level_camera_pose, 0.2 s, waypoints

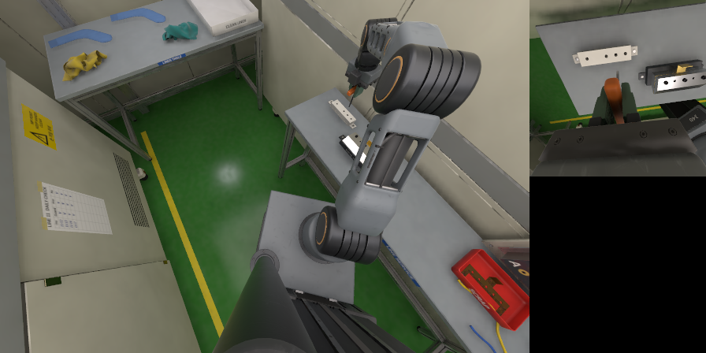R 342 500 541, 15 99 -1, 55 -10 -83, 15. Base. Camera 667, 0 93 36, 100 0 0
R585625385515599499555490417015 B500500500

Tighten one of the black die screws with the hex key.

R589621374511599498560492420000
